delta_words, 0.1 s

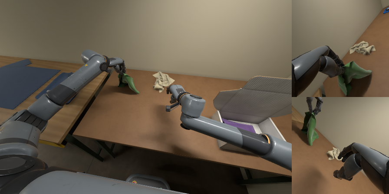R 145 466 409, -4 93 37, -11 -37 92, 40, tips 17 18 124, 26 75 125, 6 75 125, -15 75 121. L -153 418 585, 17 96 22, -58 28 -77, 0, tips 16 -38 124, 24 -51 125, 6 -51 125, -13 -47 121. Base. Head 9 49. Camera 625, 0 75 66, 100 0 0

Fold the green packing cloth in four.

R right 3 down 3 near 7 tipaway 3 open 1t500500500i500500500m500500500r500500500 L right 5 up 37 near 4 tipaway 3 tipright 3t503478491i499514494m500506496r500499500 B500500500
